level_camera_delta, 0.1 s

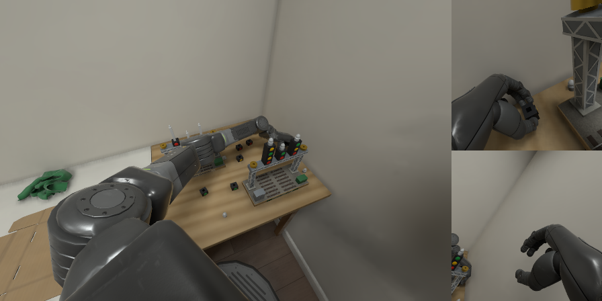R 364 182 145, -3 68 73, 4 -73 69, 31, tips 14 23 124, 24 70 125, 6 70 125, -10 40 66, -22 39 59. L 278 569 503, 29 92 -27, -94 22 -27, 24, tips 16 -26 124, 24 -66 125, 6 -63 125, -10 -40 63, -21 -39 57. Base. Head 40 43. Camera 588, -3 72 69, 100 5 0

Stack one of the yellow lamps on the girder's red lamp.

R500500500500500500501t500500500i500501500m500500500r500500500l501500500 L499500500500500501485t501480494i499510498m499511496r500500497l500500498 B500500500 E499500
